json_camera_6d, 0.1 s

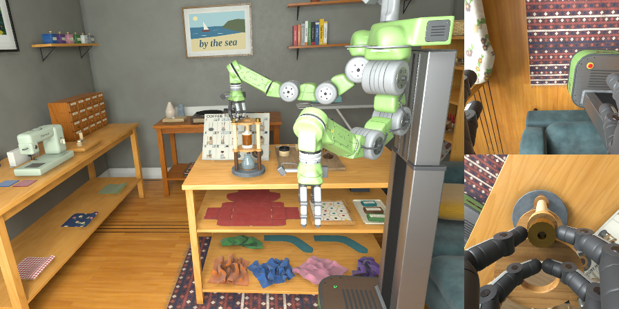R 28 -192 1807, 5 95 31, -49 -25 84, 27, tips 19 -21 145, 18 22 146, -18 7 141, -18 -8 142. L 222 160 989, 5 95 30, 14 -31 94, 126, tips 18 74 147, 18 -74 147, -18 -74 147, -18 74 147. Base. Camera 685, -5 -95 -31
{"right": {"position": [0.028, -0.192, 1.807], "rotation": [-0.873, 0.188, -0.450, -0.486, -0.248, 0.838], "gripper": 0.027, "thumb": [0.019, -0.021, 0.145], "index": [0.018, 0.022, 0.146], "middle": [-0.018, 0.007, 0.141], "ring": [-0.018, -0.008, 0.142]}, "left": {"position": [0.222, 0.160, 0.989], "rotation": [-0.989, 0.000, 0.149, 0.142, -0.306, 0.941], "gripper": 0.126, "thumb": [0.018, 0.074, 0.147], "index": [0.018, -0.074, 0.147], "middle": [-0.018, -0.074, 0.147], "ring": [-0.018, 0.074, 0.147]}, "base": [0.000, 0.000, 0.000]}

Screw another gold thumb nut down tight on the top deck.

{"right": {"position": [0.021, -0.192, 1.813], "rotation": [-0.536, 0.280, -0.796, -0.843, -0.128, 0.523], "gripper": 0.037, "thumb": [0.019, -0.026, 0.146], "index": [0.018, 0.026, 0.147], "middle": [-0.018, 0.021, 0.145], "ring": [-0.018, -0.021, 0.145]}, "left": {"position": [0.221, 0.161, 0.989], "rotation": [-0.989, 0.000, 0.150, 0.142, -0.306, 0.941], "gripper": 0.126, "thumb": [0.018, 0.074, 0.147], "index": [0.018, -0.074, 0.147], "middle": [-0.018, -0.074, 0.147], "ring": [-0.018, 0.074, 0.147]}, "base": [0.000, 0.000, 0.000]}
